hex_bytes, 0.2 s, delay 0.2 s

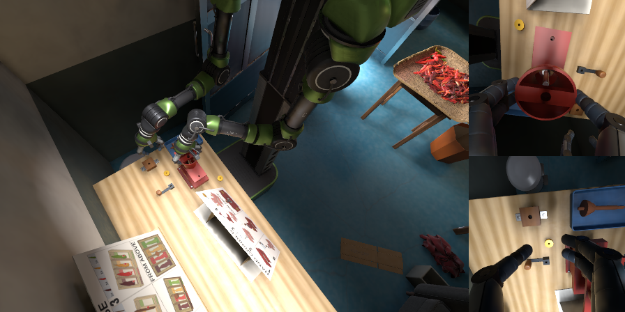R -310 990 473, -1 100 0, 80 1 60, 42, tips 0 -30 146, 12 29 147, -12 29 147. L -136 950 425, 1 100 0, -77 0 -64, 73, tips 0 45 145, 12 -45 147, -12 -45 147. Base. Camera 1963, 7 91 42, 100 -8 0

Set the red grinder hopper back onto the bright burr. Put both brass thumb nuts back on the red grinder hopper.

800800800800800800AB0800800800800800800800800800801800840800800800892800800800800800800800800800800800800
